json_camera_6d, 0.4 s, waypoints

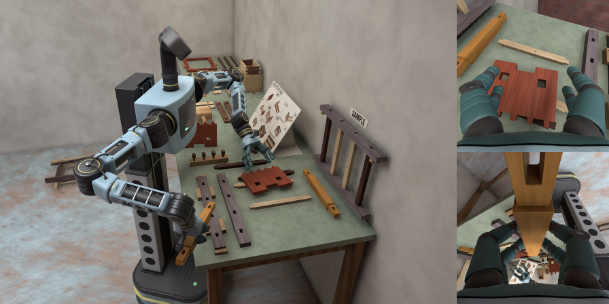R -114 278 1182, 10 53 84, -96 -16 21, 23, tips 18 -19 130, 19 20 130, -19 20 130, -19 -19 130. L 142 47 1596, 40 88 -25, -84 25 -47, 103, tips 19 60 131, 19 -60 131, -19 -60 131, -19 60 131. Base. Camera 1010, 0 -85 -53
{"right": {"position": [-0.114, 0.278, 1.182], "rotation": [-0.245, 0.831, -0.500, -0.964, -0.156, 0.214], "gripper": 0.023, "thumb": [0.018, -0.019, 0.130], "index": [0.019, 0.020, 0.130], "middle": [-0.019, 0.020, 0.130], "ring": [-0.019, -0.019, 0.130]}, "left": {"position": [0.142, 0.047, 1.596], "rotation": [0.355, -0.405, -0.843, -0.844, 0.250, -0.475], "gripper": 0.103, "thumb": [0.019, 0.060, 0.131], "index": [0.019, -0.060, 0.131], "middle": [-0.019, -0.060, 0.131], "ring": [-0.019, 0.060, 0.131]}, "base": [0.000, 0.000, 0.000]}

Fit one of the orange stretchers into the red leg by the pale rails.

{"right": {"position": [-0.114, 0.279, 1.181], "rotation": [-0.244, 0.832, -0.498, -0.965, -0.156, 0.213], "gripper": 0.008, "thumb": [0.019, 0.005, 0.120], "index": [0.019, -0.022, 0.102], "middle": [-0.019, -0.022, 0.101], "ring": [-0.019, 0.022, 0.104]}, "left": {"position": [0.149, 0.037, 1.672], "rotation": [0.180, -0.534, -0.826, -0.921, 0.203, -0.332], "gripper": 0.103, "thumb": [0.019, 0.060, 0.131], "index": [0.019, -0.060, 0.131], "middle": [-0.019, -0.060, 0.131], "ring": [-0.019, 0.060, 0.131]}, "base": [0.000, 0.000, 0.000]}
